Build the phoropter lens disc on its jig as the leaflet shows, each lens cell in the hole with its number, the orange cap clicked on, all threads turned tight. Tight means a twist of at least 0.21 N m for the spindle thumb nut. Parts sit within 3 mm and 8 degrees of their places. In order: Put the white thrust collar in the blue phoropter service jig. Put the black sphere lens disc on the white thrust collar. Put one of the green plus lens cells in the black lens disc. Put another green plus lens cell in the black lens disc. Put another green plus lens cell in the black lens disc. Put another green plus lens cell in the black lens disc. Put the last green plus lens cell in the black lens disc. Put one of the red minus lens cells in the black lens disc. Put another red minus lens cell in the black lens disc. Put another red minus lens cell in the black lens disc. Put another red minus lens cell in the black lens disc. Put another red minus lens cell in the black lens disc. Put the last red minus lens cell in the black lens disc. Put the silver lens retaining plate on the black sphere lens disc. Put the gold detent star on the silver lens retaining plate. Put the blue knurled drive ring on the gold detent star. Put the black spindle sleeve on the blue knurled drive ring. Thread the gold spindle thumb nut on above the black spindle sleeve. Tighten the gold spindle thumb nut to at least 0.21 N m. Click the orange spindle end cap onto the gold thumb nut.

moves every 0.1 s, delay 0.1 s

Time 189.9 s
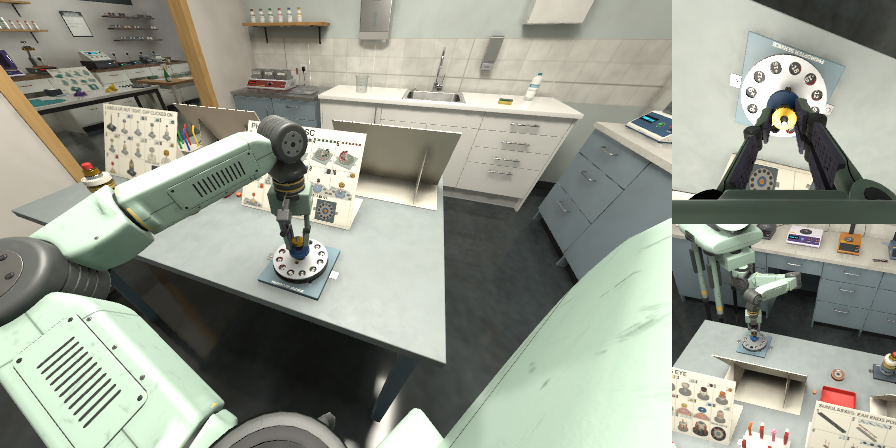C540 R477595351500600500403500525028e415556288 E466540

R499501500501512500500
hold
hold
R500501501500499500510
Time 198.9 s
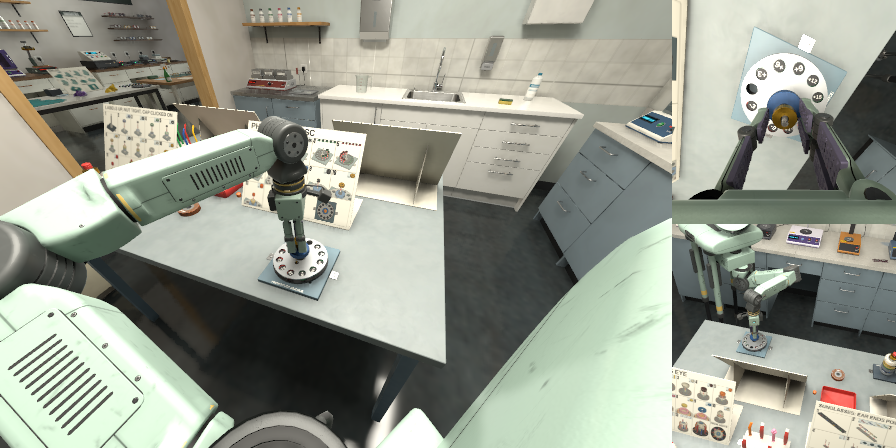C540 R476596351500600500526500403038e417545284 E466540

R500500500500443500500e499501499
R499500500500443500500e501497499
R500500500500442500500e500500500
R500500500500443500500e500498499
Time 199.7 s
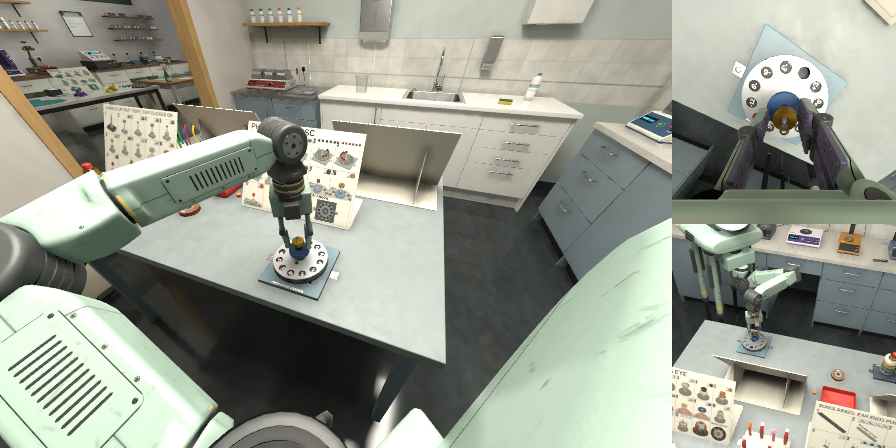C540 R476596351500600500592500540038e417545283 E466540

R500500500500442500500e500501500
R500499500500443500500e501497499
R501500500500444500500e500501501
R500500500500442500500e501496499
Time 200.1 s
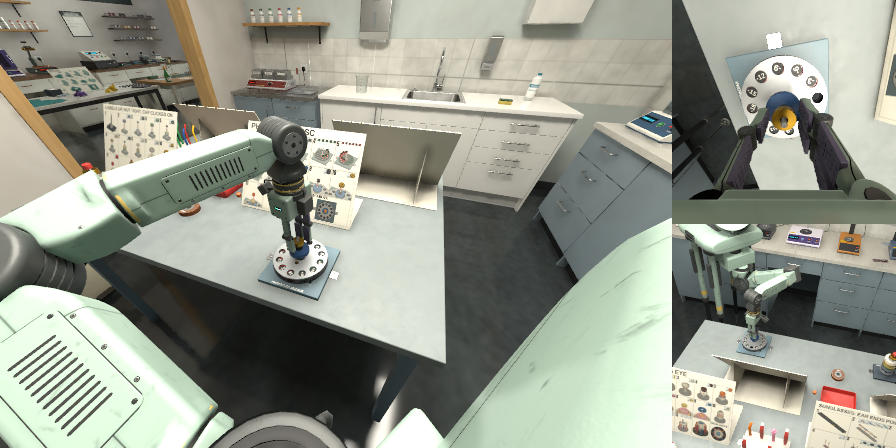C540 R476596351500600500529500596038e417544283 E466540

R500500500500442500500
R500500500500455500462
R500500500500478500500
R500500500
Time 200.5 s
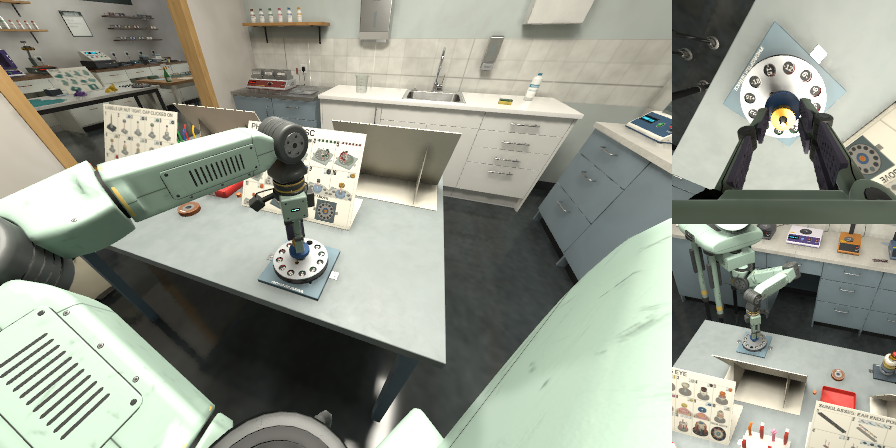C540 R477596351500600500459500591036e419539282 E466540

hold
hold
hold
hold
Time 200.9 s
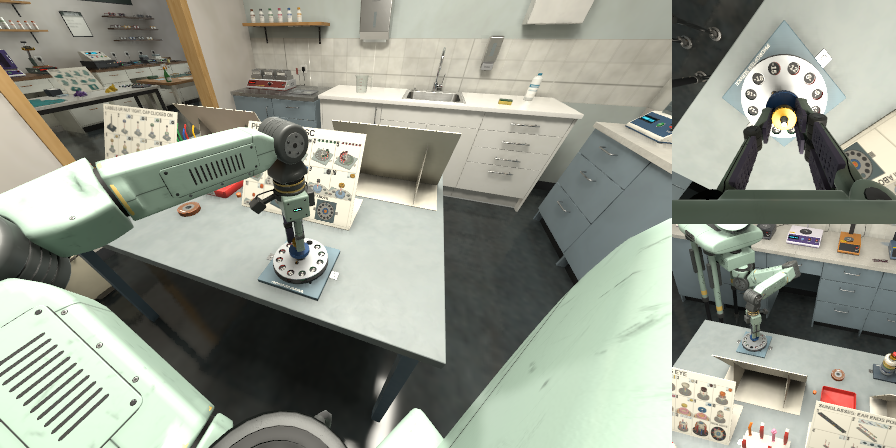C540 R477596351500600500457500591028e419539281 E466540

hold
R499500500500524500500e495513504
R499501500500548500500
R499501500500557500500
R499501501500557500500
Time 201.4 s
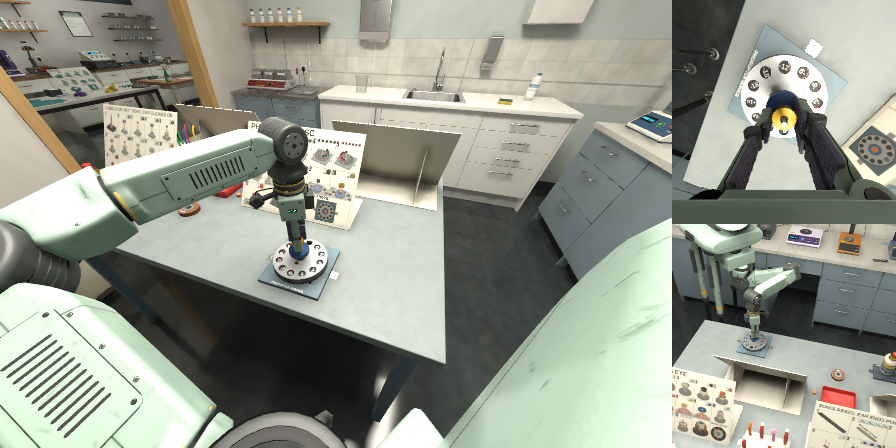C540 R477596351500600500501500600028e417546284 E466540

R499501501500558500500e495523508
R499501500500558500500
R499501500500558500500e498510503
R499501500500558500500e500503501
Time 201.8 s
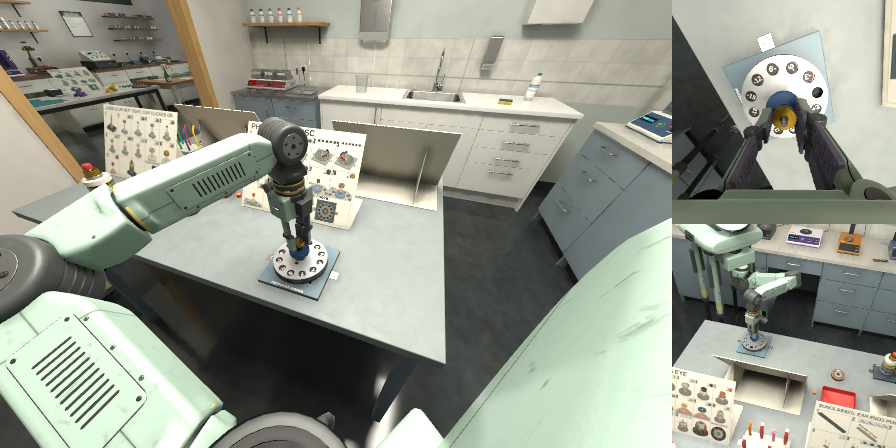C540 R477596351500600500577500564028e415553287 E466540

R499501501500557500500e500499499
R499501501500558500500e500500500
R499501501500559500500e500500500
R499501501500557500500e500500500
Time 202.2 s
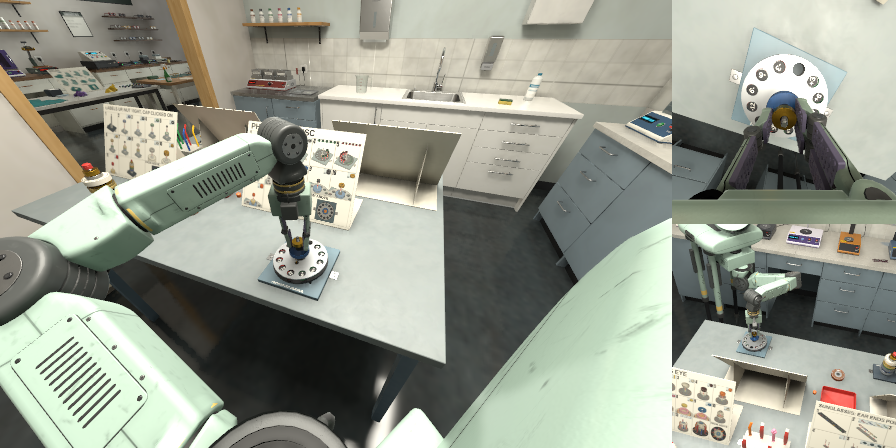C540 R476596351500600500598500483028e415553287 E466540

R499501501500557500500
R499501501500558500500e500500500
R499501501500557500500
R499501501500558500500e500496498
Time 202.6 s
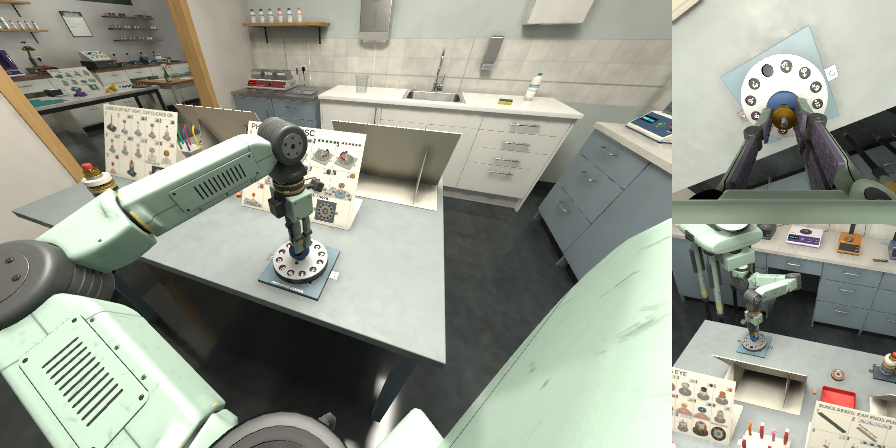C540 R477596351500600500552500414028e415554287 E466540

R499501501500558500500
R499501501500557500500e501496499
R499501501500557500500e500498499
R499501501501557500500e500499499
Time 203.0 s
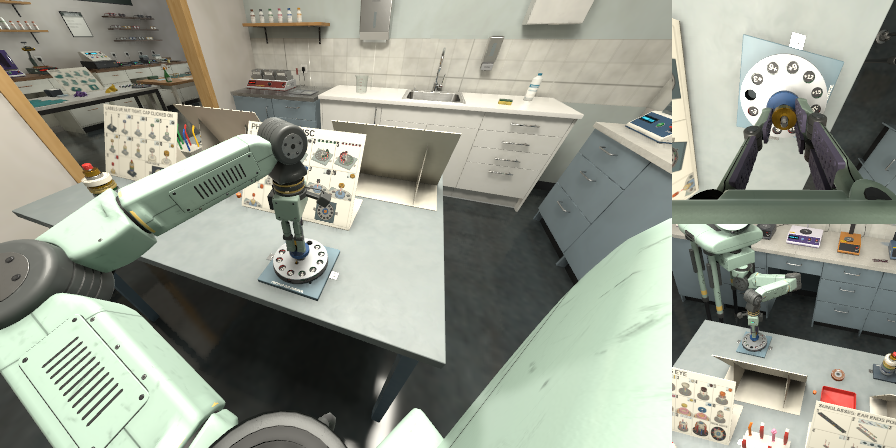C540 R477596351500600500469500405028e416553287 E466540

R499501501501558500500e500499499
R499501501501558500500e500501500
R499501501501558500500e500499499
R499501501501558500500
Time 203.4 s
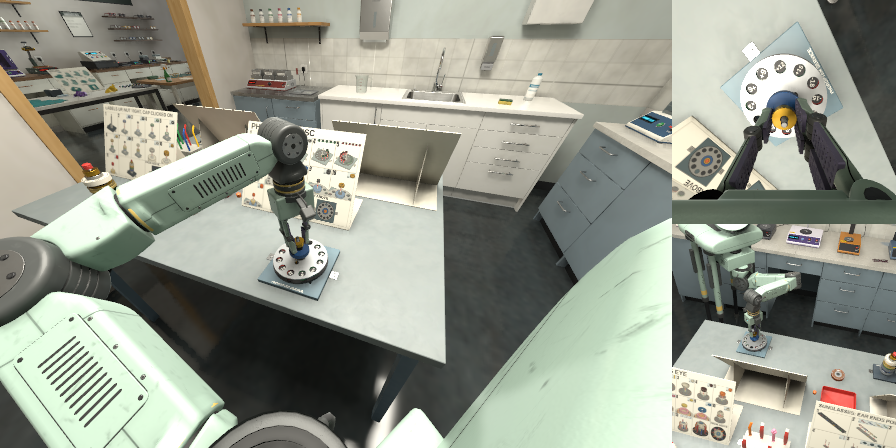C540 R477596351500600500407500462028e415553287 E466540

R499501501501557500500e499503500
R499501501500554500500e500498499
R499501501500534500500
hold
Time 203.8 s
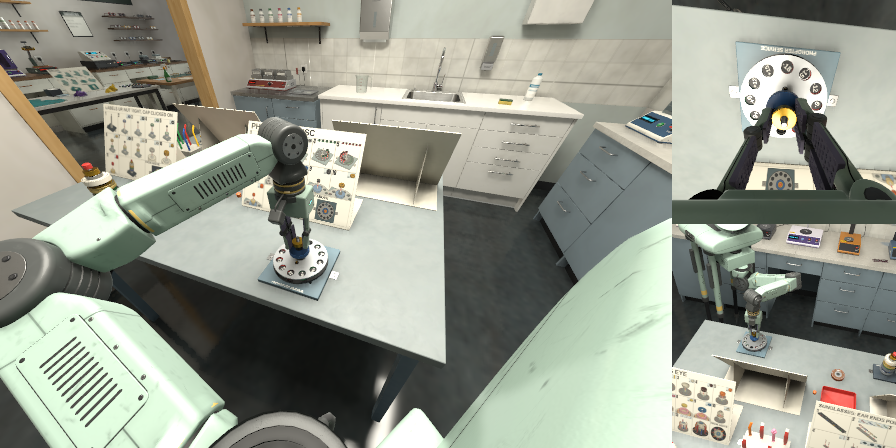C540 R477596351500600500408500540028e415554287 E466540

R499501501500502500500
hold
hold
R499501501500499500510
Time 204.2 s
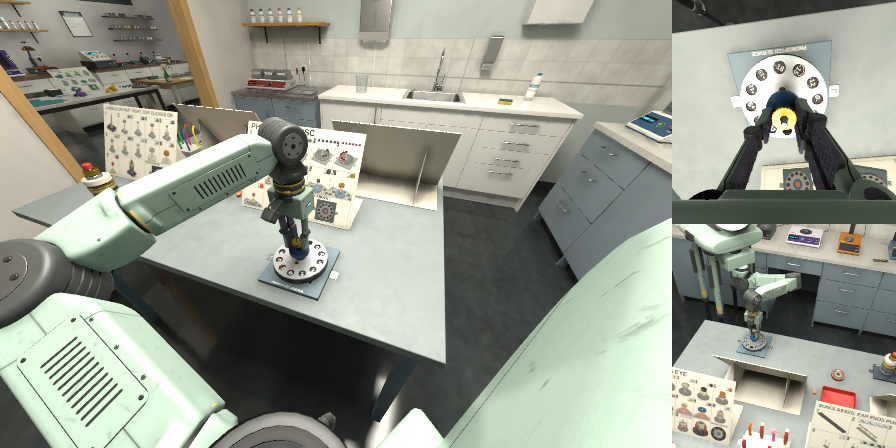C540 R477596351500600500410500544028e415554287 E466540

hold
hold
hold
R501500499500496500500
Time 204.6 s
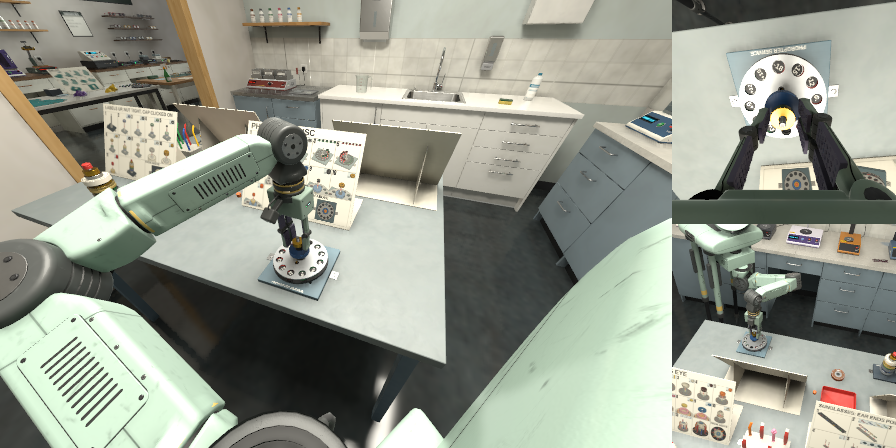C540 R476596351500600500410500544038e415554287 E466540

R501500500500476500500
R500499500500455500500
R500499500500444500500
R500499500500442500500
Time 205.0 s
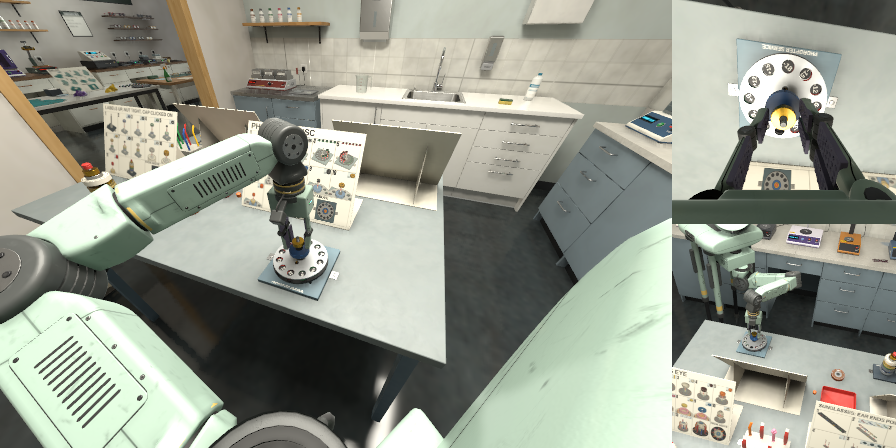C540 R477596351500600500400500500038e416549285 E466540

R500500500500444500500e503485494
R500500500500443500500e501493497
R500500500500443500500e500499499
R500500501501442500500e500500499
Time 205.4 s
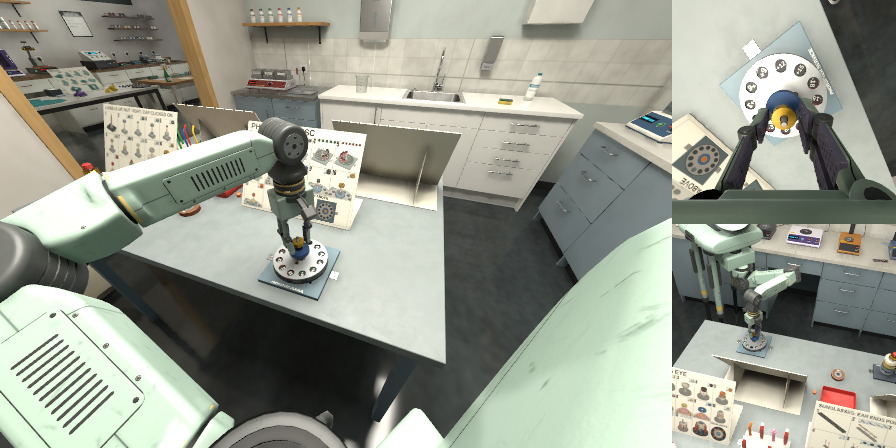C540 R477596351500600500434500425038e417545284 E466540

R500500501501442500500e500500499
R500499500500443500500e500500500
R500500500500444500500e500499500
R500500500500442500500e500499500
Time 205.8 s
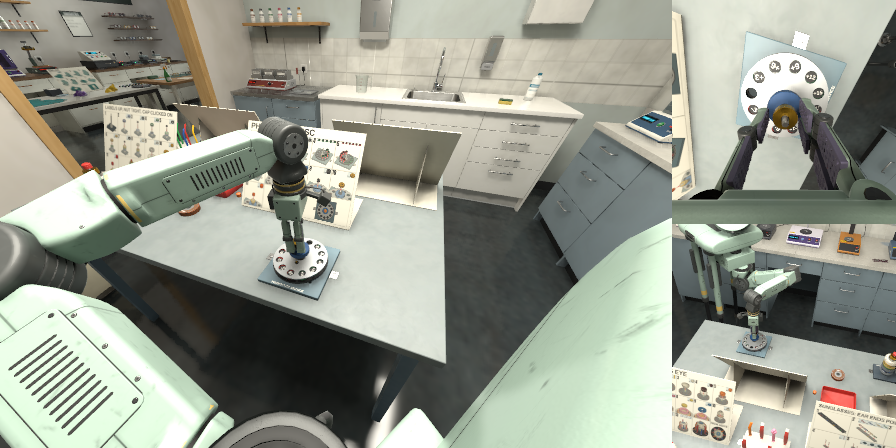C540 R477596351500600500513500401038e417544284 E466540

R500500500500442500500e498504501
R500500500500443500500e499501499
R500500500500442500500e499502500
R499500499500443500500e500498498
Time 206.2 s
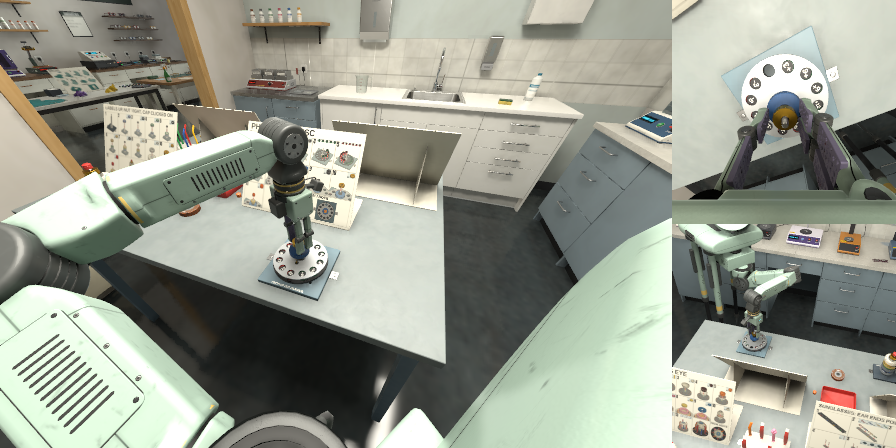C540 R476596351500600500584500446038e417545284 E466540

R500500500500443500500e499501499
R500500500500443500500e500498499
R500500500500443500500e499501500
R500500499500443500500e500498499
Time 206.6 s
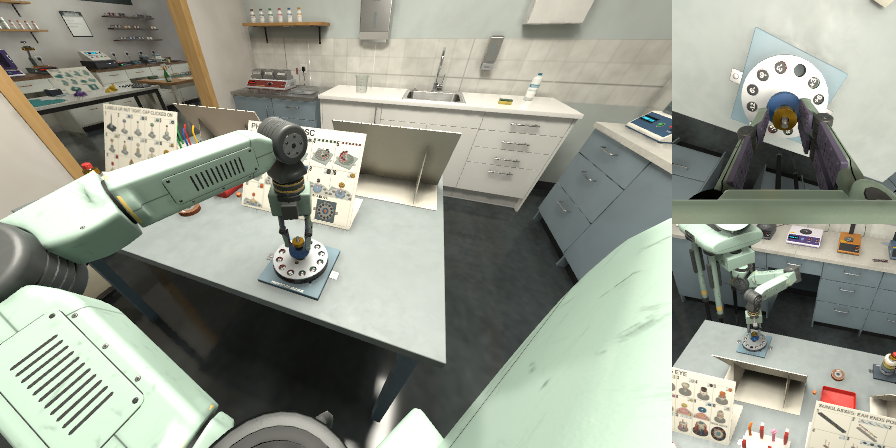C540 R476596351500600500596500528038e417545283 E466540

R501500500500443500500e500501500
R500500500500444500500e501499500
R500500500500444500500e499504501
R500500500500446500462e500499500
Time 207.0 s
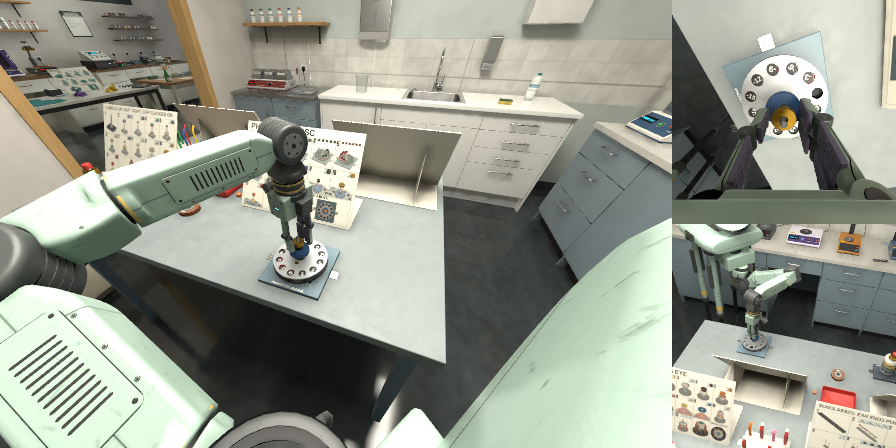C540 R476596351500600500542500591038e417545283 E466540

R500500500500467500500
R500500500500487500500
hold
hold
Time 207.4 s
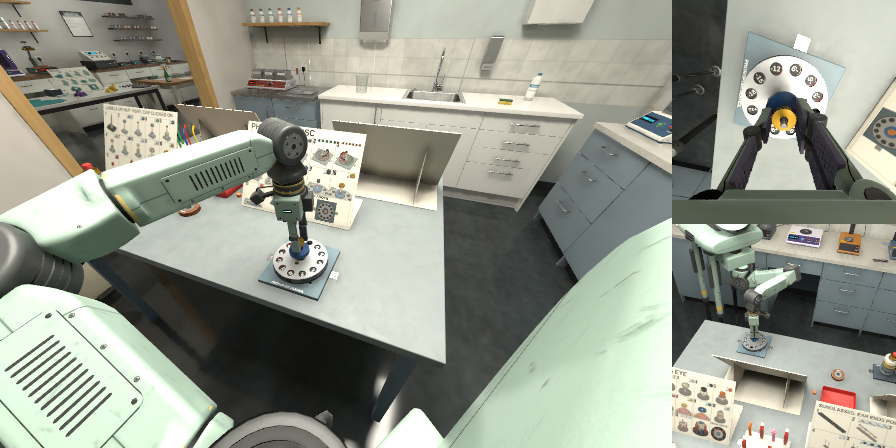C540 R476596351500600500503500600028e417544283 E466540

hold
hold
hold
R500501500500523500500
R500501500500546500500
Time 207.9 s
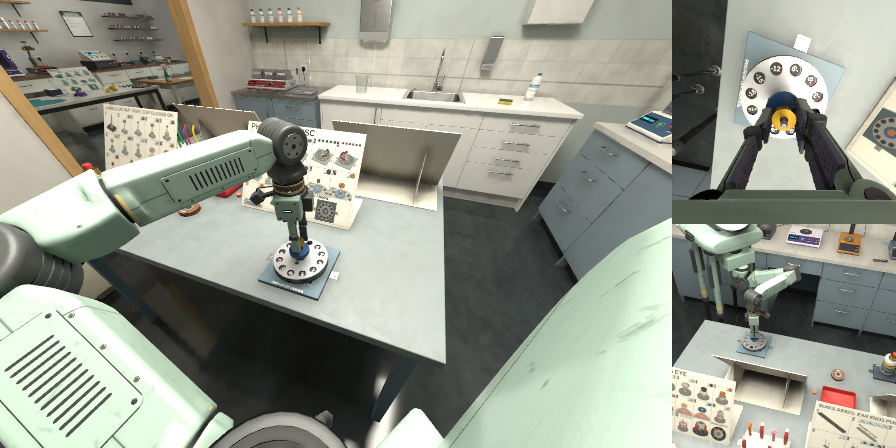C540 R476596351500600500515500599028e417545284 E466540

R500501500500555500500
R500501500500555500500e496524509
R500501500500556500500e497519507
R500501500500555500500e499504501
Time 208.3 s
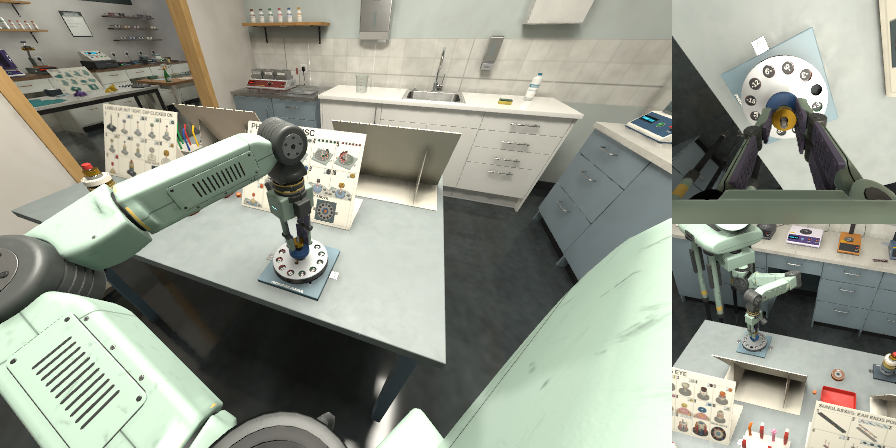C540 R476596351500600500583500556028e415553287 E466540

R500501500500556500500
R499501500500555500500e500499499
R499501500500555500500
R499501500500555500500e500499499
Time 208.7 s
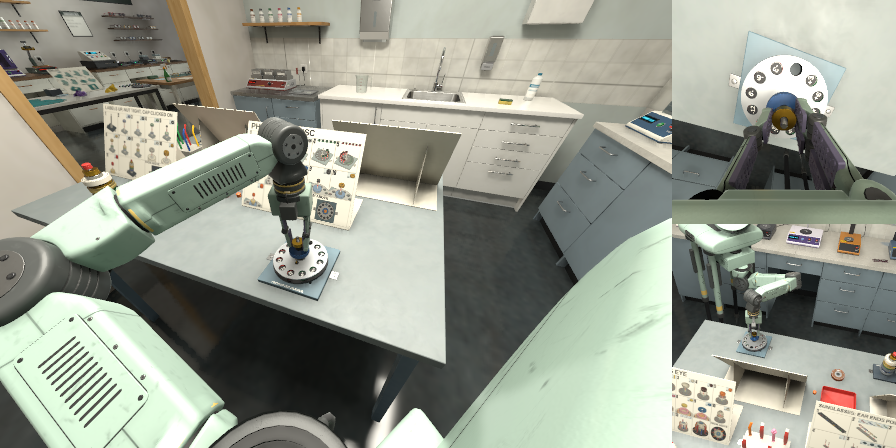C540 R477596351500600500597500477028e415554287 E466540

R499501500500555500500e500498499
R498501500500555500500e499503500
R498501500500555500500e500499499
R498501500500554501500
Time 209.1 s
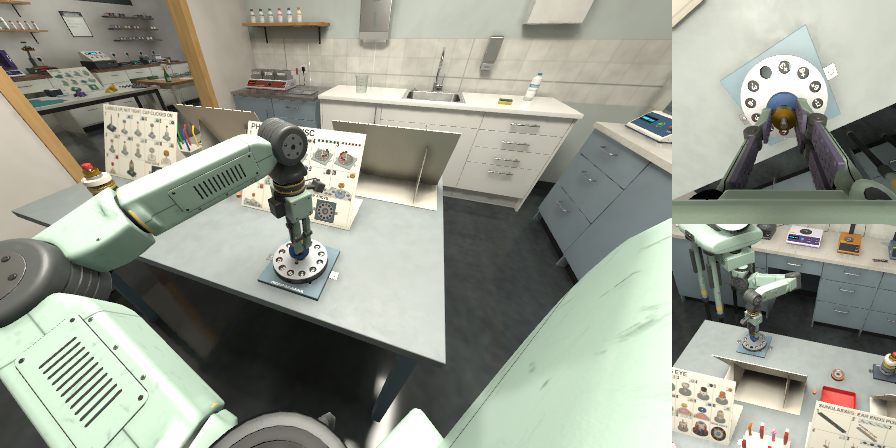C540 R477596351501600500550500413028e415553287 E466540

R498501501500555501500e500498499
R498501501500555500500e500500500
R498501501500556500500e500499499
R498501501500556501500e500500500
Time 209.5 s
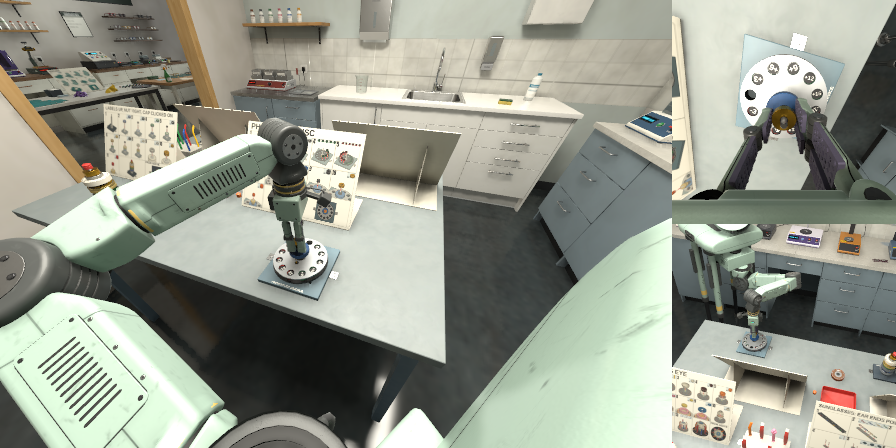C540 R477596351500600500471500404028e415554287 E466540

R499501501500556501500e500501501
R499501500500556501500e500499500
R499501501500557500500e499503500
R499500500500552500500e500497498
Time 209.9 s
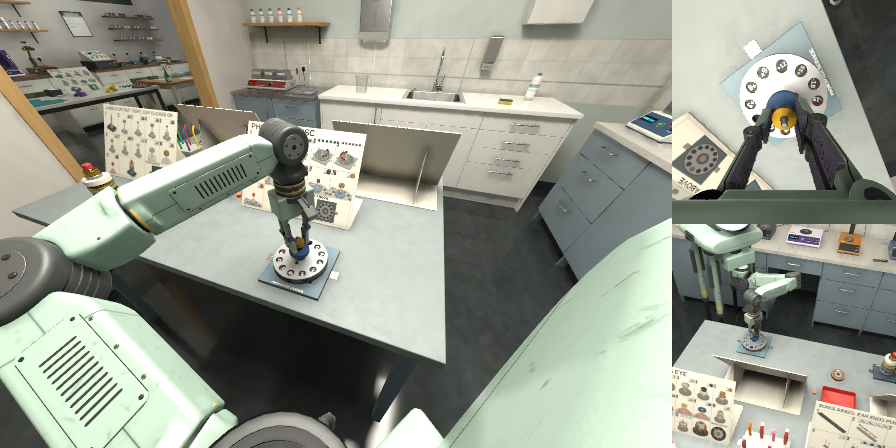C540 R477596351500600500410500457028e415554287 E466540

R499500501500533500500e501492497
R499500501501512500500
hold
hold
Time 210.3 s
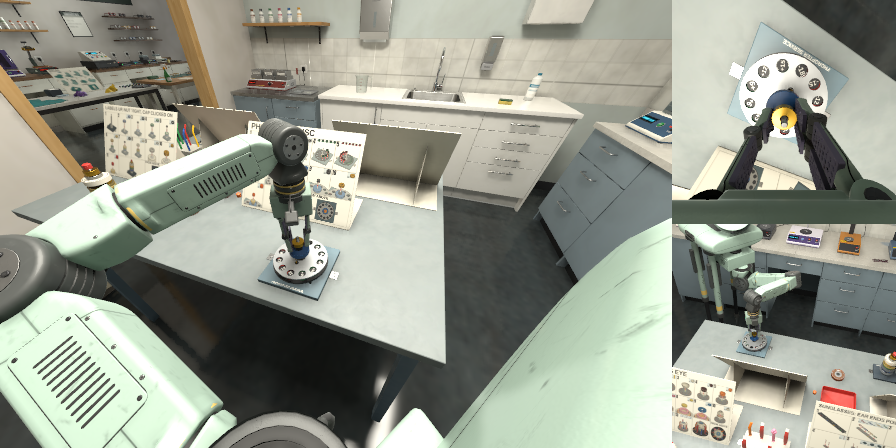C540 R477597351500600500401500485028e416552286 E466540

R499500500500517500500
R499500500500533500500
R499500500500539500500
R499500500500538500500
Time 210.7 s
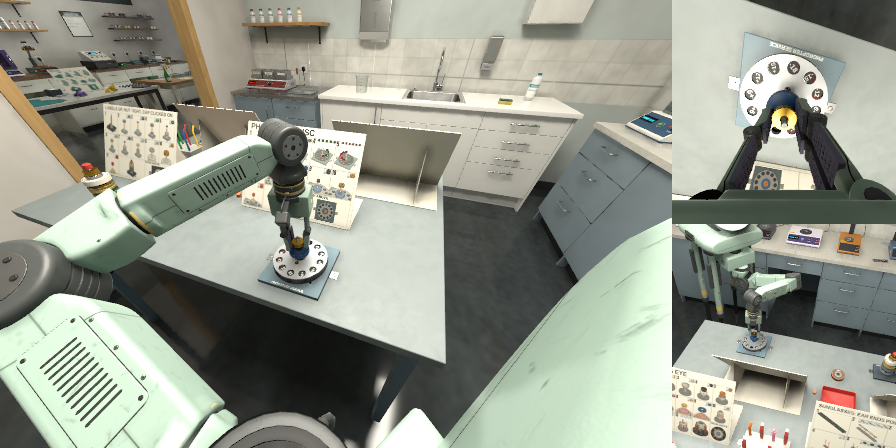C540 R477596351500600500403500523028e415556288 E466540

R500500501500524500500
hold
hold
hold
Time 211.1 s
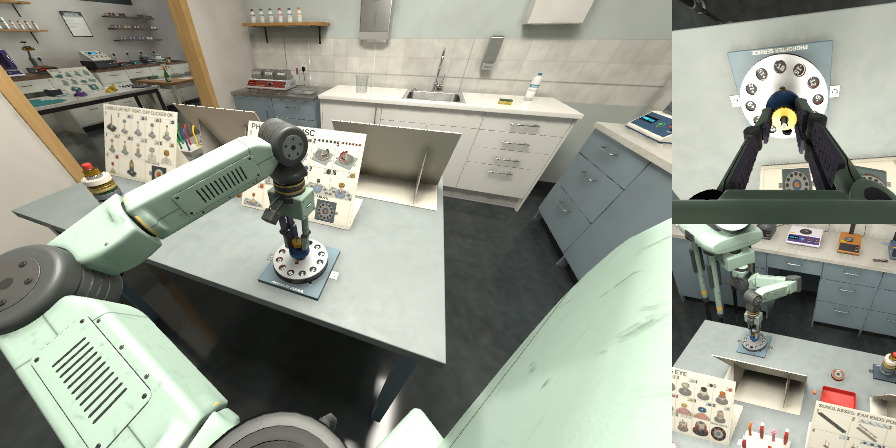C540 R477596351500600500410500543027e415558289 E466540

R499500500500501500500
R499500500500502500500
R499500501500503500500
R499500501500503500500
R499500501500502500500
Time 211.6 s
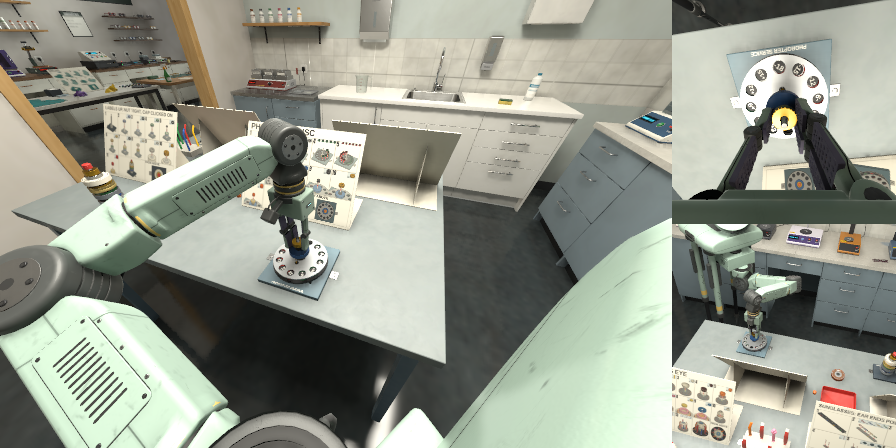C540 R477596351500600500411500546027e415558289 E466540

R499500501500502500500
R499500501501503500500
R499500501501503500500
hold
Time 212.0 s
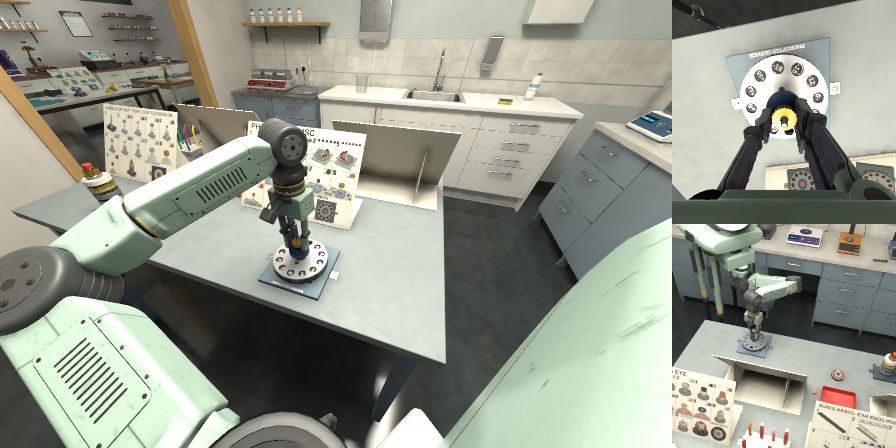C540 R477596351500600500413500550027e415559289 E466540

hold
hold
R499500501500501501500
hold
R499500501500501500500
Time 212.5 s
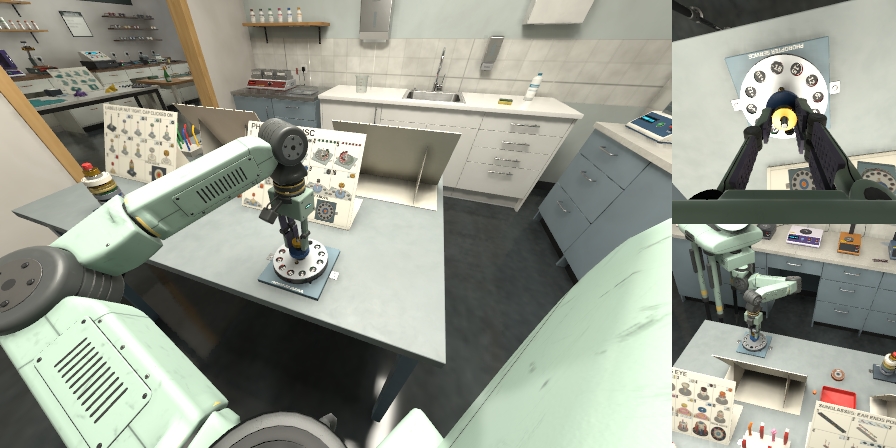C540 R477596351500600500414500551027e415559289 E466540

hold
R499500501500501500500
R499500501500502500500
hold
hold
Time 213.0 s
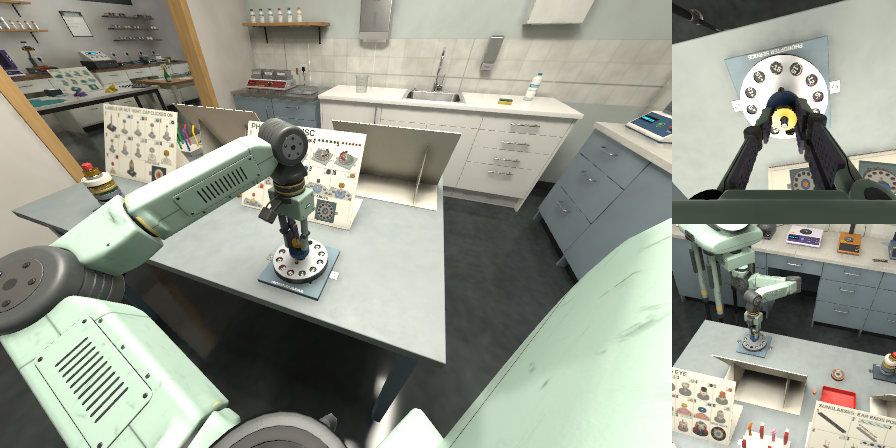C540 R477596351500600499415500552027e415559289 E466540

R499500501501500500510
R499500501501500500508
hold
hold
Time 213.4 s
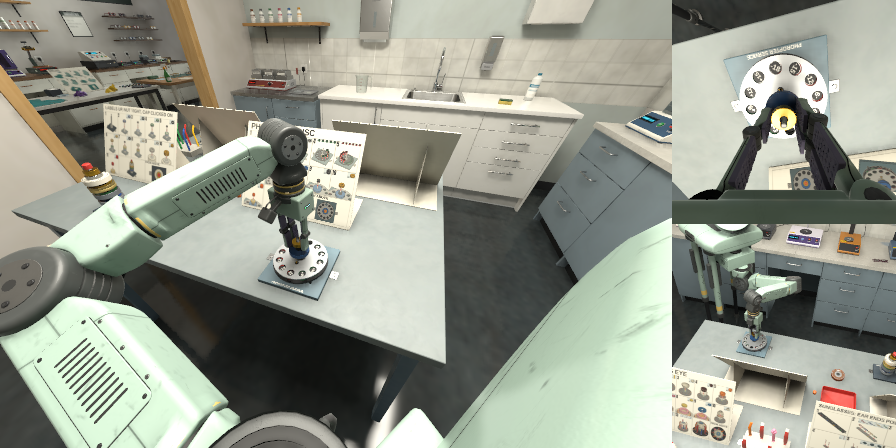C540 R477596351500600500415500553035e415559289 E466540

R500500500500499500500
R500497500500492500500
R500493500500485500500
R500491500500482500500
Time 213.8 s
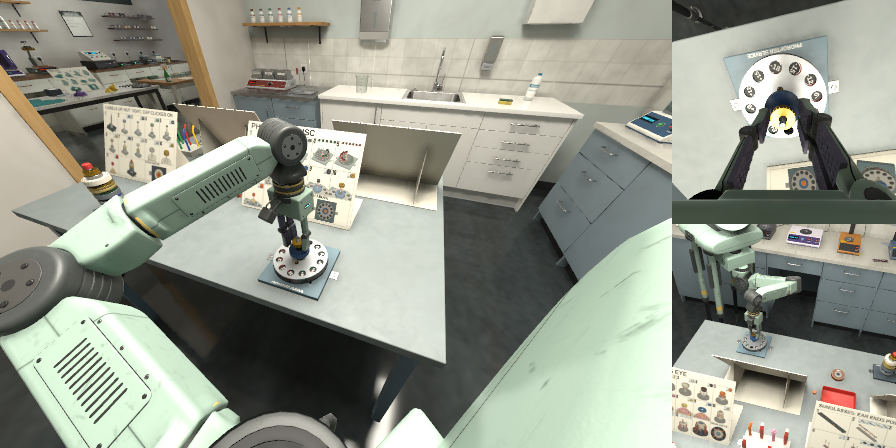C540 R477596351500600500411500546036e415557288 E466540

R500491500500481500500
R501493500500482500500
R500495500500482500500
R500498500500482500500
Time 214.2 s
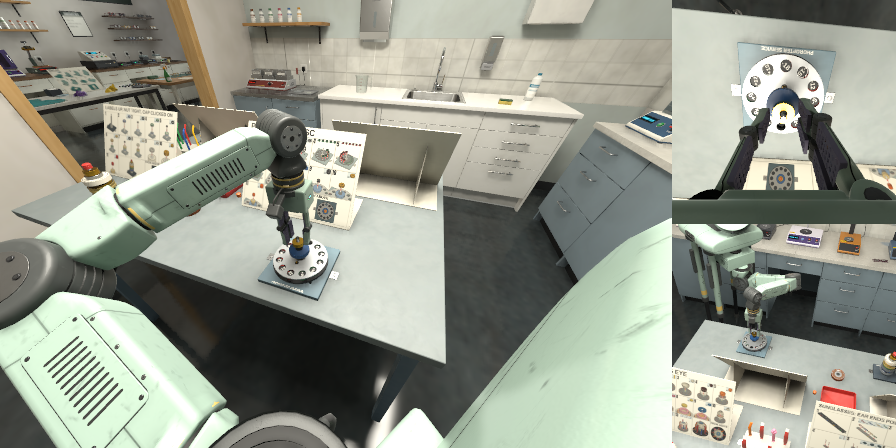C540 R477592351500600500402500519036e416553288 E466540

R500500500500483500500
R500500500500489500500
hold
hold
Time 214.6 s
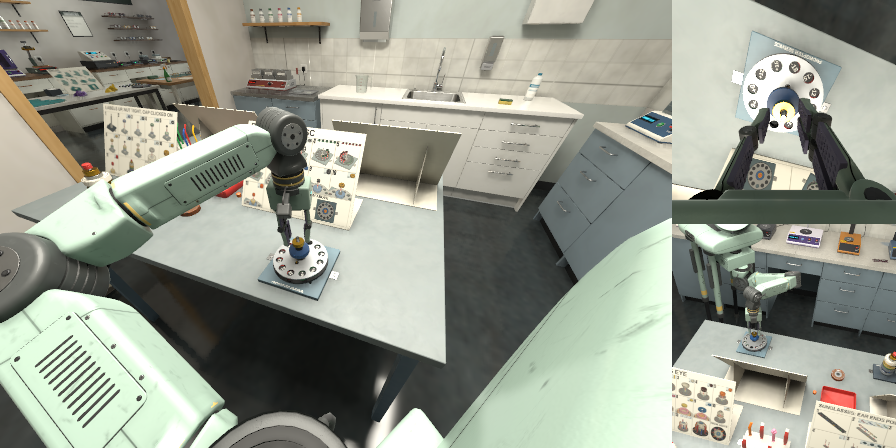C540 R477592351500600500400500499036e416551287 E466540

R500500500500500500487
hold
hold
hold
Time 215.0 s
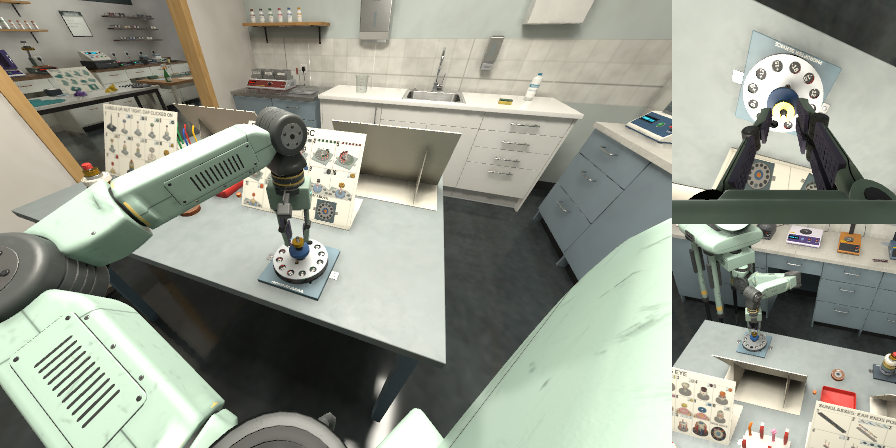C540 R477592351500600500400500499024e416551287 E466540

hold
R500503500
R500505500
R500507500
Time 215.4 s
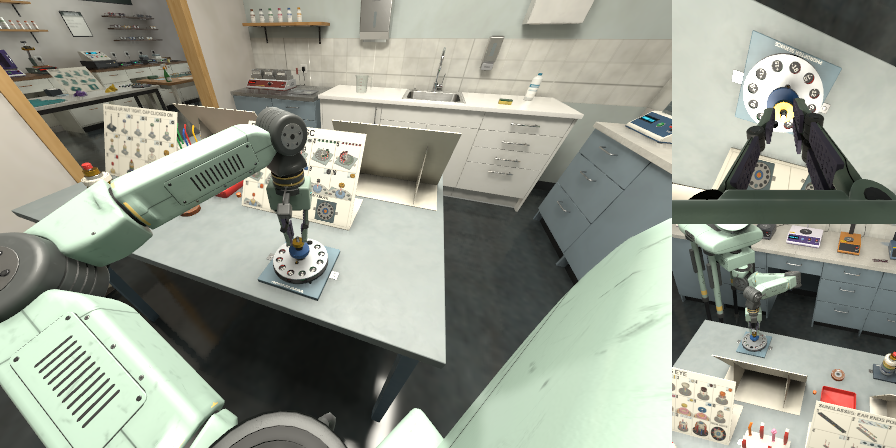C540 R477593351500600500400500499023e416552287 E466540

R500508500
R500511500
R500513500
hold
